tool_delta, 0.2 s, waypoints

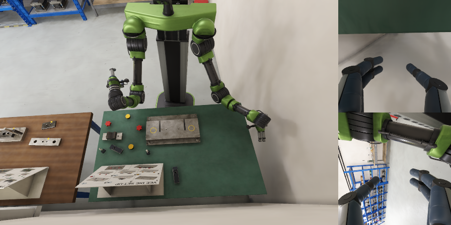R -375 788 698, -14 46 88, 23 88 -42, 65, tips 0 -42 145, 12 41 146, -12 41 146. L 579 1142 405, 30 88 -37, 18 33 93, 50, tips 0 34 145, 12 -33 147, -12 -33 147. Base. Camera 1997, -5 88 47, 100 6 0

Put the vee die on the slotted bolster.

R485524492509489479501t500499500i500500500m500500500 L500500500500500500501t500500500i500500501m500500501
